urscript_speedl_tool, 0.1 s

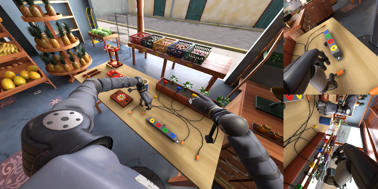R 326 419 329, 55 54 64, -76 1 65, 16, tips 17 25 106, 17 69 108, 6 44 75, -10 40 66, -21 39 60. L 21 618 437, -12 98 -16, -77 1 64, 15, tips 17 -26 106, 17 -69 108, 6 -43 74, -10 -40 67, -21 -39 60. Base. Camera 1478, 0 73 69, 100 0 0

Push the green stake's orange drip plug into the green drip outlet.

speedl(in_tool([0.221, -0.044, 0.087, 0.14, 1.74, 0.10]), a=5) # right
rq_move(213) # right
set_thumb([0.000, 0.000, 0.000]) # right
set_index([0.000, 0.000, 0.000]) # right
set_middle([0.000, 0.000, 0.000]) # right
set_ring([0.000, 0.000, 0.000]) # right
set_little([0.000, 0.000, 0.000]) # right
speedl(in_tool([0.000, 0.000, 0.000, 0.00, 0.00, 0.00]), a=5) # left
rq_move(215) # left
set_thumb([0.000, 0.000, 0.000]) # left
set_index([0.000, 0.000, 0.000]) # left
set_middle([0.000, 0.000, 0.000]) # left
set_ring([0.000, 0.000, 0.000]) # left
set_little([0.000, 0.000, 0.000]) # left
set_base([0.000, 0.000, 0.00])
